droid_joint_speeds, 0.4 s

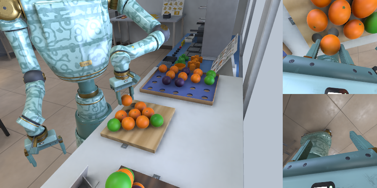R joints 5 -1 8 85 32 -105 25, 360 -283 767, 0 0 -100, 0 -100 0, 110. L joints 55 29 -81 105 89 -108 113, 371 97 926, 1 1 -100, 8 -100 -1, 53. Torso joints 451. Base. Camera 1024 -159 1385, -75 39 -53, 49 87 -6

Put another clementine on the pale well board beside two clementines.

[0.00, 0.00, 0.00, 0.00, 0.00, 0.00, 0.00, 0.00, -0.09, -0.13, 0.00, -0.32, -0.14, 0.16, -0.18, 0.53, 0.000, 0.000, 0.000, 0.000]
